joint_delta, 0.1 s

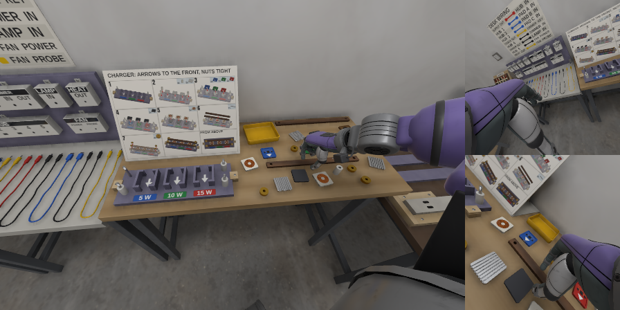R joints 93 111 -102 128 41 -30 52, 325 -437 64, 0 0 -100, 99 -12 0, 17, tips 15 24 124, 15 69 126, 6 44 74, -10 40 66. L joints 125 116 -46 138 112 -95 27, 240 360 378, 0 0 -100, -100 0 0, 96, tips 15 12 123, 21 -106 124, 4 -106 125, -13 -107 122. Torso joints 441. Base. Head -32 49. Camera 148 -41 502, 56 -35 -75, -53 -85 0

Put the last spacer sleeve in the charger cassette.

R405544538442601623377501t500500500i500500500m500500500r500500500 E501499
